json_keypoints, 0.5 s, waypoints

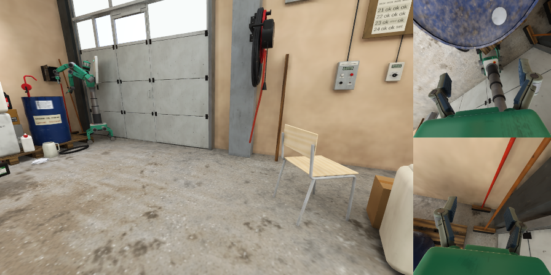R 438 -574 1068, 42 -72 -55, -87 -50 0, 90. L 544 42 1252, 0 0 -100, 0 -100 0, 116. Base. Camera 325 4563 1068, -58 -78 -25, -80 60 0
{"right": {"points": [387.4, -487.3, 1133.7, 485.2, -546.7, 1068.0, 390.3, -601.6, 1067.9]}, "left": {"points": [544.0, 41.3, 1371.6, 543.8, -26.5, 1251.5, 543.8, 109.5, 1251.7]}, "base": [0.0, 0.0, 0.000]}

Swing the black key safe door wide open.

{"right": {"points": [334.5, -489.6, 1045.4, 427.2, -531.7, 958.8, 325.2, -590.4, 958.2]}, "left": {"points": [544.1, 41.5, 1372.2, 543.8, -26.3, 1252.0, 543.8, 109.7, 1252.3]}, "base": [0.1, 0.0, 0.000]}
